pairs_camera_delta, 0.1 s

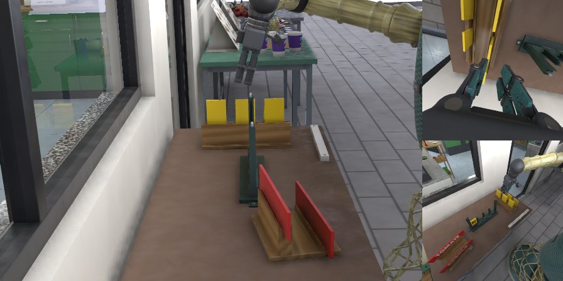R 98 -191 1793, -23 91 34, -12 32 -94, 30. Camera 611, -4 -95 -31

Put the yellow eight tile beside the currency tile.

position x=+1 y=+15 z=+19 rotation rx=+0.3 ry=-4.0 rz=+1.0
